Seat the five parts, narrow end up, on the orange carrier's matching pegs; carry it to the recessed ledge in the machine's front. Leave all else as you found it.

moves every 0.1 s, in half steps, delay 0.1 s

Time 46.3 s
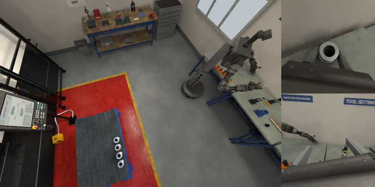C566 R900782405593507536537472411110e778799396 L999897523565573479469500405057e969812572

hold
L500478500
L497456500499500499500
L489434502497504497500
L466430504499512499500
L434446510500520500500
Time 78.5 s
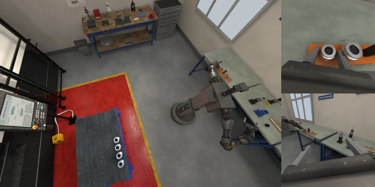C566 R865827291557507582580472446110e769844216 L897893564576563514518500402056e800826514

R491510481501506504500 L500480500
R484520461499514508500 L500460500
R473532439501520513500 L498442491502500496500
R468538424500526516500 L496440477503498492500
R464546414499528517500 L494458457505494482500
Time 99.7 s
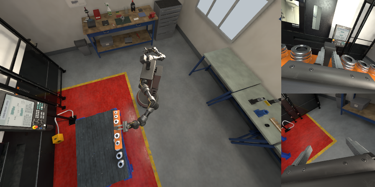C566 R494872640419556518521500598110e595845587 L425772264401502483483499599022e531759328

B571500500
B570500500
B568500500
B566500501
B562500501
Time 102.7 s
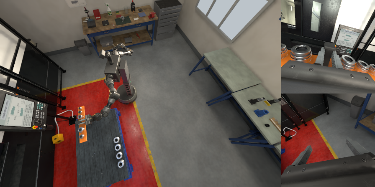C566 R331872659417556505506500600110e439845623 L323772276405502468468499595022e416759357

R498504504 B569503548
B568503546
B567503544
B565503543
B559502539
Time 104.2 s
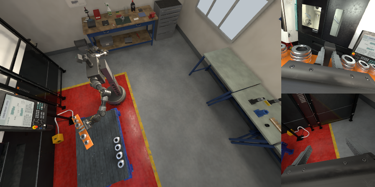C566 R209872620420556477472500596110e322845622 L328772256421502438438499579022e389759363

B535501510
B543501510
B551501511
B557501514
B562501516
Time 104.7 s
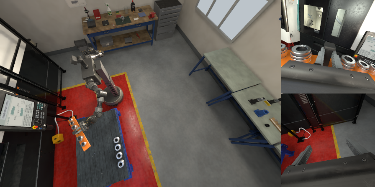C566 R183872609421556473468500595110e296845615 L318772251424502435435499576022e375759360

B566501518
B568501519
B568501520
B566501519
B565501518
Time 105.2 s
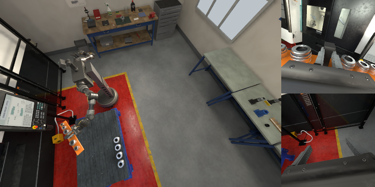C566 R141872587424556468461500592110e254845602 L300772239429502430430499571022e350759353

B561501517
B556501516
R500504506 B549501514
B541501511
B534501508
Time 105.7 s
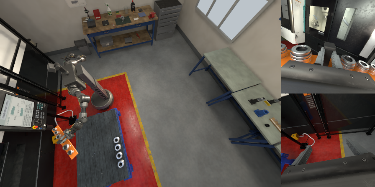C566 R101872563426556463455500589110e211845585 L284772227434502425425499566022e325759343

B524501506
L502484511 B514500503
hold
hold
hold
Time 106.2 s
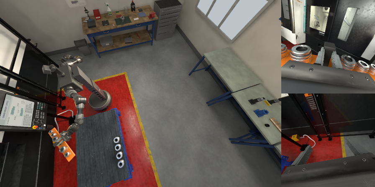C566 R092872557427556462454500589110e203845581 L278772224435502424424499565022e319759341

hold
hold
hold
hold
hold
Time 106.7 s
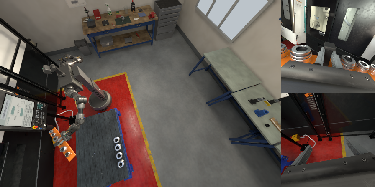C566 R092872557427556462454500589110e203845581 L280772224435502424424499565022e320759341

L499486508
Le510514505
L497486508e522532513
Le529548512
Le529556509
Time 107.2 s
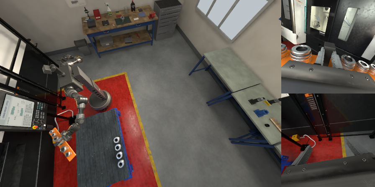C566 R092872557427556462453500589110e203845581 L280772224435502424424500565022e322762342

Le527560506
Le523562501
L495482510e518564500
Le512564489
Le508564488
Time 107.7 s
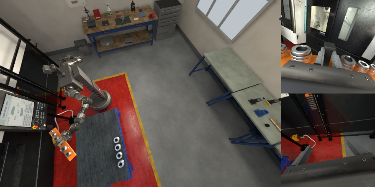C566 R092872557427556462453500589110e203845581 L281773224436503424423499564022e329780343

Le503562482
L495480510e498560480
Le497550481
hold
hold
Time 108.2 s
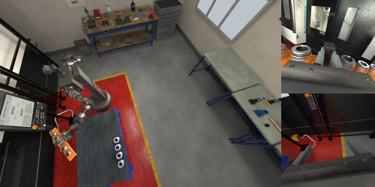C566 R092872557427556462454500589110e203845582 L281773224435503424424499565022e329791340

hold
hold
hold
R500506506 L498486510e497504497
R500512506 L498492510e499510499
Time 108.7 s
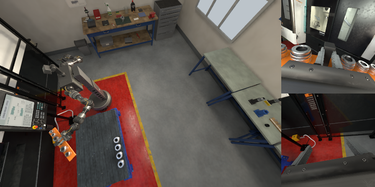C566 R092872557427556462454500589110e203845581 L280772224435502424424499565022e329792339

R498518507e500514500 L499498508e499516496
R497524505e500520500 L497504508e499522496
R498532504e500528500 L497512508e499528496
R498538504e500534500 L497518508e497536497
R500542506e500540500 L499524508e499542496
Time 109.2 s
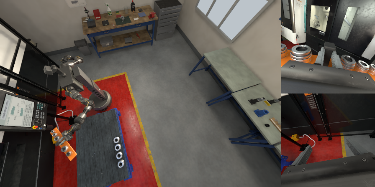C566 R092878557427556462454500589110e203851581 L280778224435503424424499565022e329799339

R498548507e500544500 L499528508e499546496
R498554507e501546499 L498534510e500550497
R498554504e500546497 L498534510e499550499
R498550504e501544499 L497530508e500546497
R500548506e500544500 L498528507e499544496
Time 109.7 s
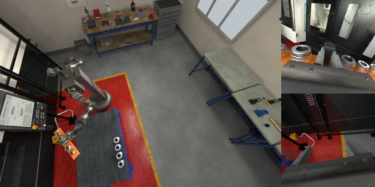C566 R092889557427556462454500589110e203861581 L280790224435503424424499565022e329809339

R500546506e500542500 L498526507e499544496
R498546504e500542500 L499526508e497544497
R498546504e500542500 L498526510e499544499
R500546506e500542500 L498528510e497546497
R498544507e500540500 L498524507e499544496
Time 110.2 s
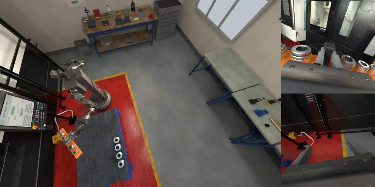C566 R092901557427556462453500589110e203873581 L280801224435503424424499565022e329820339

R497542505e500538500 L498522507e499540496
R498538504e499536501 L498518507e497536497
R498542504e500538500 L497522508e497540497
R500542506e500538500 L498520510e497540497
R500540506e500538500 L499522508e497540497
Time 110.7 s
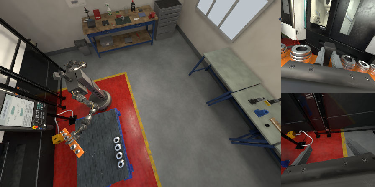C566 R092912557427556462453500589110e203883581 L280812224435502424424499565022e329831339

R498540504e500538500 L499522508e497540497
R498544504e500538500 L498524507e499542496
R498540504e501536501 L498520507e499538496
R498540504e501538501 L498520507e497538497
R498544504e500542500 L498524507e497542497
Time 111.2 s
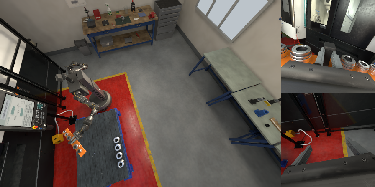C566 R092922557427556462454500589110e203894581 L280822224435503424424499565022e329841339

R501548504e500542500 L498526507e499546496
R501544504e500542500 L498524507e499544496
R498544504e500542500 L498526507e497544497
R498546504e500542500 L498526507e499544499
R498548504e500542500 L498526507e499544499
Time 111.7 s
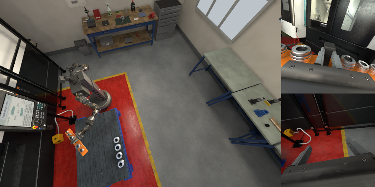C566 R092933557427556462454500589110e203905581 L280833224435502424424499565022e329852339

R498544504e500540500 L499524508e497544497
R498546504e500542500 L499526508e499544499
R500546503e500542500 L498526507e497544497
R500546503e500542500 L498528507e499544496
R498544504e500540500 L498524507e499544496
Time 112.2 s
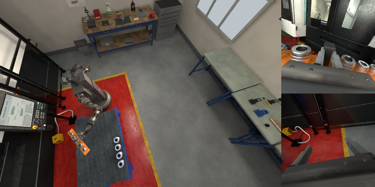C566 R092945557427556462453500589110e203916581 L280845224435503424424499565022e329864339

R498544504e500540500 L498524507e499542496
R498542504e500540500 L498522507e497540497
R500542503e500540500 L498524507e497540497
R500544503e500540500 L498524507e497542497
R500542503e501538501 L500522506e499542496
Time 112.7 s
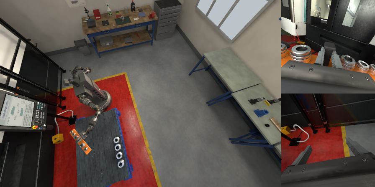C566 R092956557427556462454500589110e203927581 L280856224435502424424499565022e329875339

R498544504e500540500 L498524507e499542496
R498542504e500538500 L498522507e497540497
R500544503e500538500 L498524507e499542496
R500538503e501536501 L500518506e499538496
R500536503e500536503 L500516506e496536496
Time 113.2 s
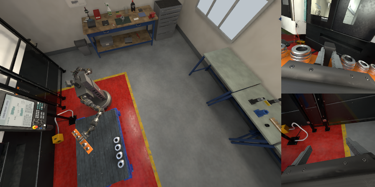C566 R092966557427556462453500589110e203938581 L280866225435502424424499565022e329885339

R498528504e498530504 L498506507e496530496
R498522504e499522501 L498500507e499526496
R500514503e500512500 L498492507e499518496
Le500506500
hold
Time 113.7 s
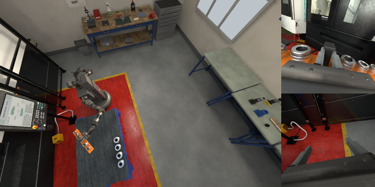C566 R092972557427556462453500589110e203945581 L280872225435503424424499565022e329892339

hold
hold
L498486504
R500508503 L498488504e499512496
R498514504e500510500 L498494507e499512496
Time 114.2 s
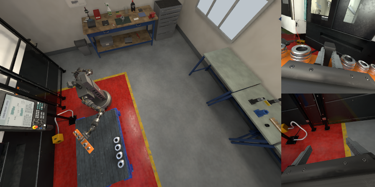C566 R092972557427556462453500589110e203945581 L280872224435502424424499565022e329892339

R498524504e500520500 L498504507e499518499
R500534503e500530500 L498514507e497530497
R500542503e500536500 L500520506e499538496
R500548503e501542499 L500530506e500544497
R500554503e500544497 L500534506e500548497
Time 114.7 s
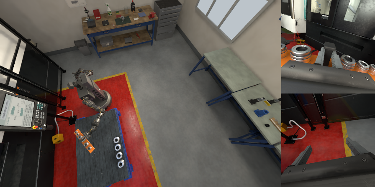C566 R092980558427556462453500589110e203951581 L280880225435503424424499565022e329898339

R500550503e501542499 L498530504e499546496
R499544501e500540500 L498524504e499542496
R499542501e500540500 L498524507e497540497
R500540503e500538500 L498522507e499540499
R500544503e500540500 L500524506e497542497
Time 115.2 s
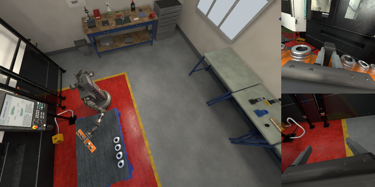C566 R092992557427556462453500589110e203962581 L280892225435503424424499565022e329910339

R500542503e500540500 L500522506e499542496
R500546503e500542500 L500526506e499544496
R499544501e500540500 L498524504e497542497
R499544501e499540501 L498524504e497542497
R500544503e500540500 L497524505e497542497
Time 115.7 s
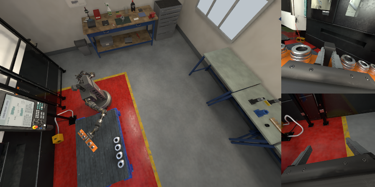C566 R092999558427556462454500589110e203973581 L280903225435503424424499565022e329921339

R500544503e500540500 L498522507e497542497
R499544501e500540500 L500524506e497542497
R499544501e500540500 L500526506e497544497
R500544503e500540500 L500524506e497542497
R500542503e500538500 L498522504e497540497
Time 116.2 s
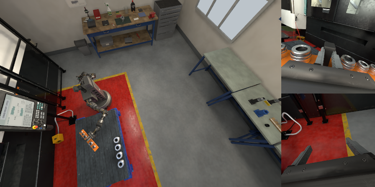C566 R092999558427556462453500589110e203984581 L280914225435503424424499565022e329932339

R500542503e500538500 L498522504e499540496
R500540500e500538500 L498522504e497540497
R500540500e500538500 L500522506e497540497
R500542503e500538500 L500520506e497540497
R500544503e500538500 L500524506e497540497
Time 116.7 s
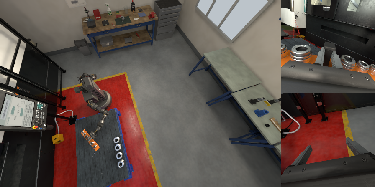C566 R092999558427556462454500589110e203997581 L280925225435503424424499565022e329944339

R499542501e500538500 L498524504e497540497
R500538500e500536503 L498518504e498536494
R500528500e498532504 L498506504e496532496
R500518503e500520503 L500496506e499524496
R500510503 Le497512497
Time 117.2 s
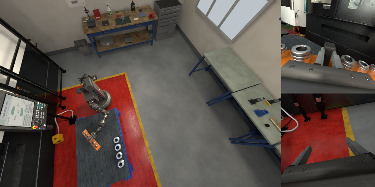C566 R092999558427556462454500589110e203999581 L280933225435503424424499565022e329952339

Re500500500 L500484503e497500497
Le501506499
hold
hold
hold
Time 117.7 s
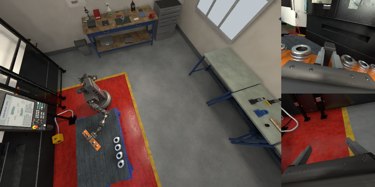C566 R092999558427556462453500589110e203999581 L280933225435503424424499565022e329953339

B501500498
L498484504 B502500497
B502500498
B506500499
B514500500
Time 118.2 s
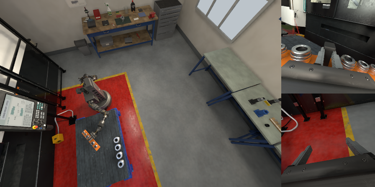C566 R092999558426556462454500589110e203999581 L278933224435502424424499565022e328953338

B523500500
B532500501
B539500501
B547500501
L498484504 B553500500
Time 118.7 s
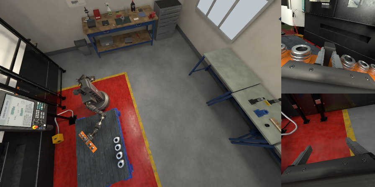C566 R077999551426556462454500589110e191999575 L264933217435503424424499565022e315953332

B559500500
B563500500
B567500501
B568500501
B568500500
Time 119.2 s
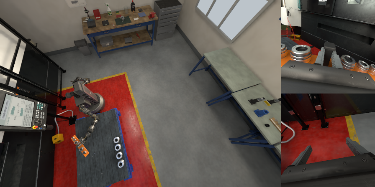C566 R043999533426556462454500589110e155999556 L230933199435502424424499565022e279953313

B568500500
B566500500
B562500501
B559500501
B553500500
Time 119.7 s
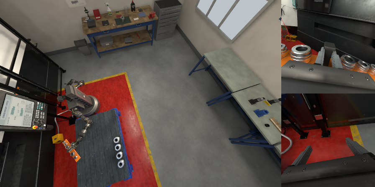C566 R014999518427556462454500589110e129999543 L202933184435503424424499565022e254953300

B546500500
B539500500
B531500500
B522500500
B513500500
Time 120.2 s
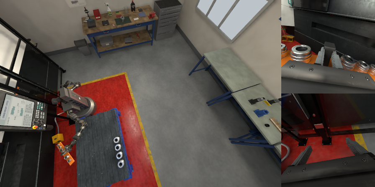C566 R000999508427556462454500589110e107999532 L182933174435503424424499565022e232953289

B505500499
B501500491
B500500477
L491484502 B501500461
R500504503 L489484502 B503500449
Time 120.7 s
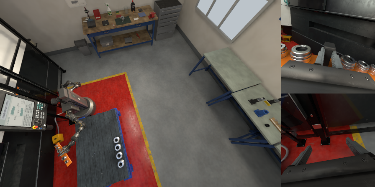C566 R000999513425556465458500591110e108999531 L171933171432503427427499568022e226953285

R503504503 B504500440
L494482505 B504500434
L497482505 B504500430
R500504503 B504500428
B504500428
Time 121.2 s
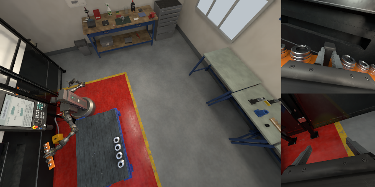C566 R028999542419556484481500598110e137999532 L111933168416502446446499584022e195953265

B504500433
B504500438
L497488503496500501500 B506500447
B506500460
R497504500 L503486503 B504501475
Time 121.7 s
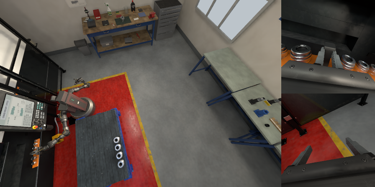C566 R063999562418557505506500600110e171999525 L051934181405504469469500595022e153953252

B500501490
R500504500 L518480500
hold
hold
hold
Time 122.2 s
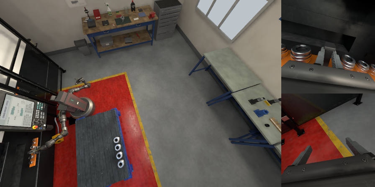C566 R066999563417556506507500600110e173999524 L050933181405503470470499595022e152953252

hold
L501486504497500503500 B500500500
B506500500
B515500500
B518500498
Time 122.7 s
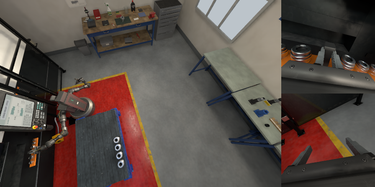C566 R064999563417556506507500600110e172999525 L050933181405503469469499595022e151953252

B512500496
hold
hold
hold
L503484503
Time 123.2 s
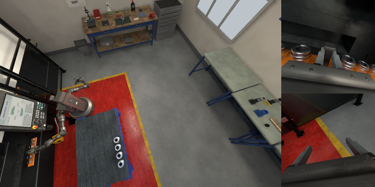C566 R061999564417556507508500600110e168999525 L043933182405503470470499596022e145953253

hold
hold
hold
hold
hold
L489488488497498503500
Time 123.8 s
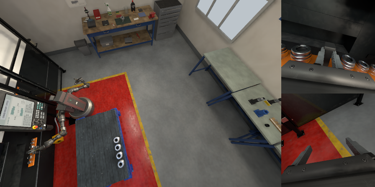C566 R060999564417556506507500600110e167999525 L044934181405503470470499595022e146953253

L474488470498496504500
L459486454497494505500
L454482445495492507500
L453482443496492504500
L451484447496492504500
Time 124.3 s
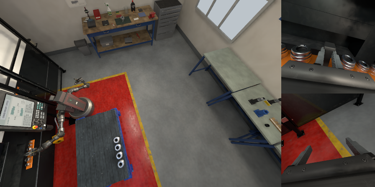C566 R060999564417556506507500600110e167999525 L036934172406502467467500594022e135951248

L451484460497494505500
L452482470
L453480480
L453480483497496503500
L453482486
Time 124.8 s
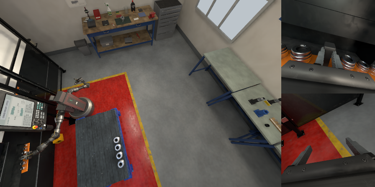C566 R060999564417556506507500600110e167999525 L022934161407502464464500593022e117948243

L453482486
L455480489
L461480489
L469480490
L476480491
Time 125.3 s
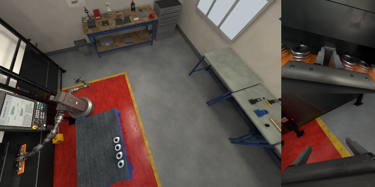C566 R060999564417556506507500600110e167999525 L009934156407502463463500593022e101946241

L481476493
L482476495
L485476495
L485476495
L488472495
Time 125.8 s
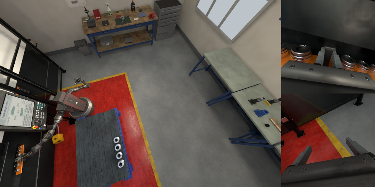C566 R060999564417556506507500600110e167999525 L002935154407502463463499593022e090944242

L487474498496500504500
L489476499
L489480499
L490484501
L494492502
